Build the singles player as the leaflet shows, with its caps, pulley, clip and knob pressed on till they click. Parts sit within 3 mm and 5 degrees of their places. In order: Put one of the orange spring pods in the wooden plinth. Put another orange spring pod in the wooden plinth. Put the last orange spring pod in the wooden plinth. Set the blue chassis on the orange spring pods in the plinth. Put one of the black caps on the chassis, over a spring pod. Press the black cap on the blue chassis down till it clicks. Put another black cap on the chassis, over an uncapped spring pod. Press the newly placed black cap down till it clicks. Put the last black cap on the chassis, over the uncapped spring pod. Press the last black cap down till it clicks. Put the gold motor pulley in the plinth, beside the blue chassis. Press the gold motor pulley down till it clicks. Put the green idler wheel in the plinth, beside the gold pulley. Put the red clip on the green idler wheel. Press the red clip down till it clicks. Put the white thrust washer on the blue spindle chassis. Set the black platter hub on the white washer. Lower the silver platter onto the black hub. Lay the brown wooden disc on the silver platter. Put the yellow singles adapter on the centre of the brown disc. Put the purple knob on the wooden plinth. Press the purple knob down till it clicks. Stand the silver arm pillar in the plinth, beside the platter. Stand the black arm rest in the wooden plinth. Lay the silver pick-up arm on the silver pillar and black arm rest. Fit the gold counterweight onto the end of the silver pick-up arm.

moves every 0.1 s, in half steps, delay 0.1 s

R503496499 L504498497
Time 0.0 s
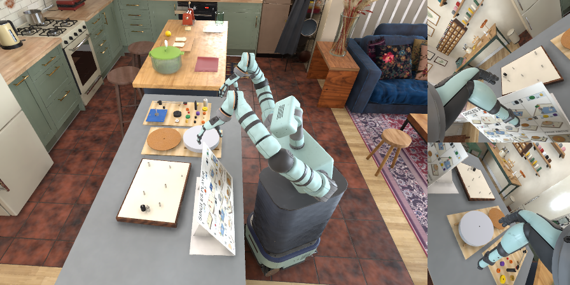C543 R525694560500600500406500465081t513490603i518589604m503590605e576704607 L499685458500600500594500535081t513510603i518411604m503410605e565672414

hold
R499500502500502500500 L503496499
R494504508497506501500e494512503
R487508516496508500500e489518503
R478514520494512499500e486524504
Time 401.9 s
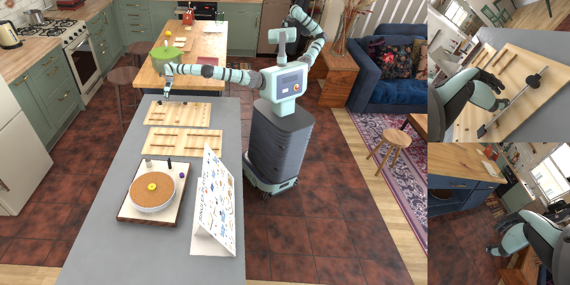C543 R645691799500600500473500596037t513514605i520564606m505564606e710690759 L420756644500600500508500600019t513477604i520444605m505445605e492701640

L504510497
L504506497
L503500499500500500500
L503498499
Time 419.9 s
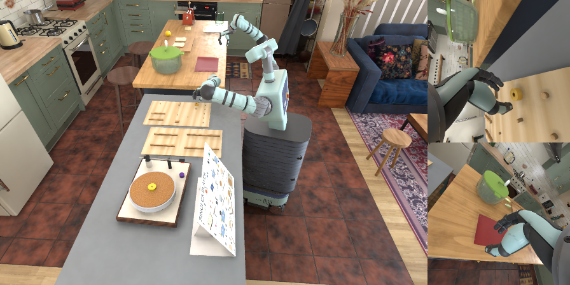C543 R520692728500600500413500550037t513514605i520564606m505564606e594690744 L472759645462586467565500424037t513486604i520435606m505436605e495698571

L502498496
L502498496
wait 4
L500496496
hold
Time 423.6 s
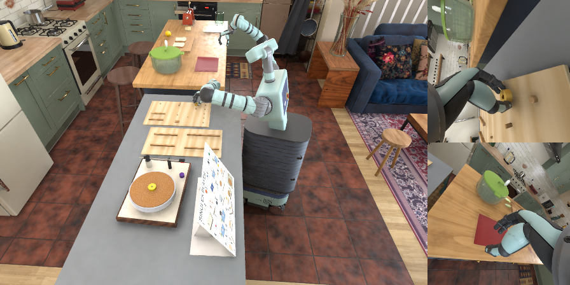C543 R520692728500600500413500550037t513514605i520564606m505564606e594690744 L472766645462587468565501424026t513483605i520445607m505443606e494702571

Lt500496499i500508497m500502499
Lt500492499i499509497m500504499
L504504493t500490498i499510496
Lm500503499
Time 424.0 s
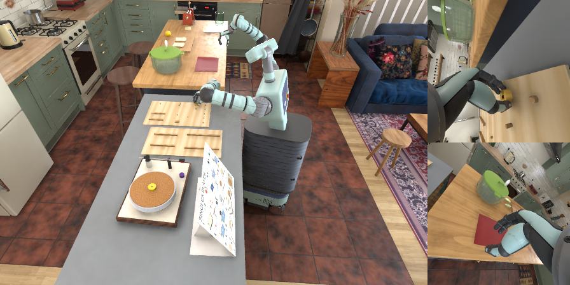C543 R520692728500600500413500550037t513514605i520564606m505564606e594690744 L471766645462587468565501424022t513481604i521447607m505445605e494702571

Lm500503499
Lt501492499m500504499
hold
hold
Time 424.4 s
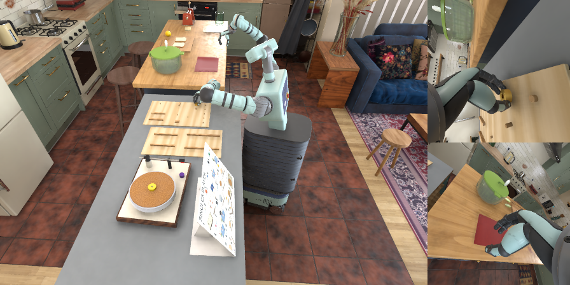C543 R520692728500600500413500550037t513514605i520564606m505564606e594690744 L471766645462587468565501424021t512481604i521447606m505446605e494702571

hold
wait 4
L503500495t502491499i498510498
L503496495
L503484495
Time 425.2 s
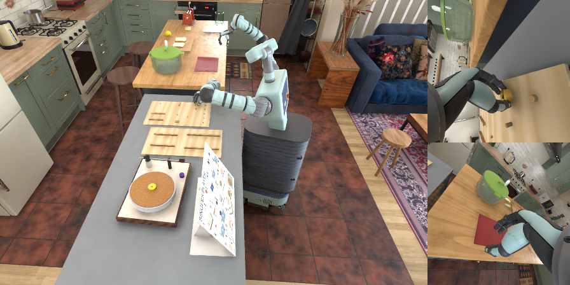C543 R520692728500600500413500550037t513514605i520564606m505564606e594690744 L472766645462587468565501424021t513481605i521447607m505446605e494702571

L502468496500498500500
L501446494506492501500t501493498m500501499e509466496
L501430489513484505500t502494498i498509497
L498420478517478507500
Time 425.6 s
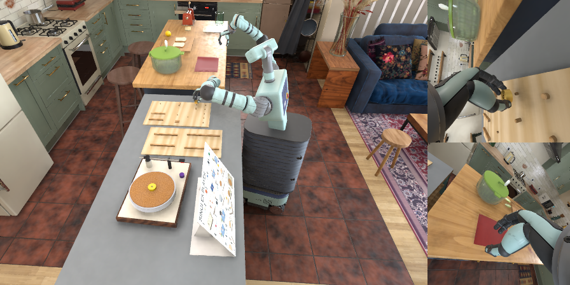C543 R520691728500600500413500550037t513514605i520564606m505564606e594690744 L471758644463587469569503427021t513481605i521448607m505448604e495698570

L491416466520474509500t502492498
L481422451523472508500t502490498
L475436437521472507500m500501500
L473452424520472509500
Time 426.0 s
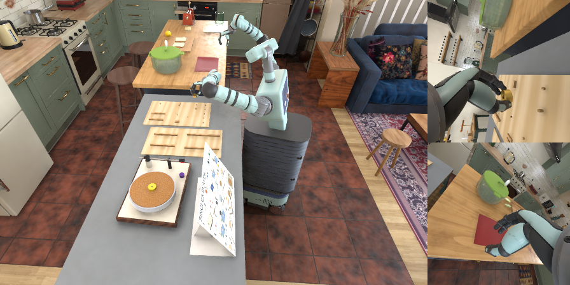C543 R520692728500600500413500550037t513514605i520564606m505564606e594690744 L468741636463590476581518444021t513482604i521449607m505448604e498688562

L469466418520472509500
L467480414521472507500
L465490413520470509500
L466496411520470509500
